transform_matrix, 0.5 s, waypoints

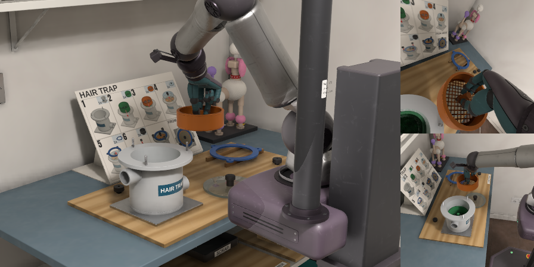R 475 -57 248, 0 0 -100, 39 -92 0, 8, tips 15 35 124, 24 57 125, 6 58 125, -10 43 56, -22 42 51. Base. Camera -712 1014 685, 71 -64 -29, -67 -74 0
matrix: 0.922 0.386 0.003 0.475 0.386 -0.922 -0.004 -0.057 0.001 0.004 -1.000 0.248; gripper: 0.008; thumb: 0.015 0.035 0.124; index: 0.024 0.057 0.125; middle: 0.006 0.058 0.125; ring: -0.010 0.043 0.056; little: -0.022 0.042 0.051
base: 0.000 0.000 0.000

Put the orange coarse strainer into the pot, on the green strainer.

matrix: 0.813 0.582 0.001 0.491 0.582 -0.813 0.003 0.070 0.003 -0.002 -1.000 0.239; gripper: 0.000; thumb: 0.014 0.039 0.122; index: 0.023 0.055 0.124; middle: 0.006 0.053 0.123; little: -0.021 0.041 0.051
base: 0.000 -0.001 0.000
